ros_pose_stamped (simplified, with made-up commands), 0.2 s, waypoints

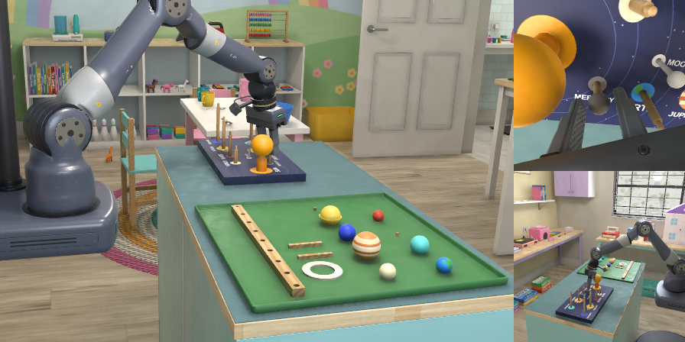R 603 265 67, 18 9 -98, -44 90 0, 34. Base. Camera 104 -1400 523, 26 92 -29, 97 -26 3
pose: {position: {x: 0.6034, y: 0.2646, z: 0.0669}, orientation: {x: -0.224, y: 0.969, z: 0.022, w: 0.098}}
gripper: {position: 0.0336}
base: {forward: 0.0000, left: 0.0000, turn_left: 0.000}

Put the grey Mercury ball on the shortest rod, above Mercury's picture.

pose: {position: {x: 0.6035, y: 0.2646, z: 0.0669}, orientation: {x: -0.224, y: 0.969, z: 0.022, w: 0.098}}
gripper: {position: 0.0361}
base: {forward: 0.0000, left: 0.0001, turn_left: 0.000}
